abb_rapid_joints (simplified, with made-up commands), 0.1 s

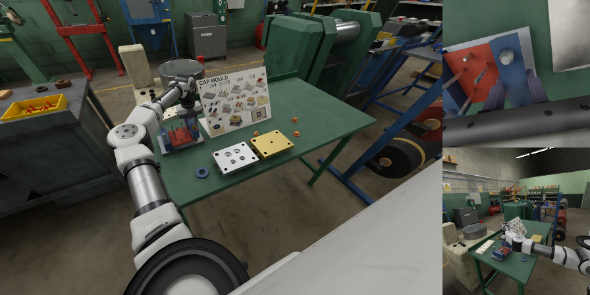R joints -13 94 94 57 -95 -89 -44, 886 -174 88, 1 0 -100, 0 -100 0, 34. Torso joints 675. Base. Head -26 47. Camera 244 -35 606, 62 -30 -73, -43 -90 0
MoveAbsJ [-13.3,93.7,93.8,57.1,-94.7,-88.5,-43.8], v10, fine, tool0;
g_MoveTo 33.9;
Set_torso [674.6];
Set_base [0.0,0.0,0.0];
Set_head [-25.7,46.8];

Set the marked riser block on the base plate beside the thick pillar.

MoveAbsJ [-13.5,92.2,93.9,57.7,-93.4,-87.3,-44.2], v100, fine, tool0;
g_MoveTo 0.0;
Set_torso [677.2];
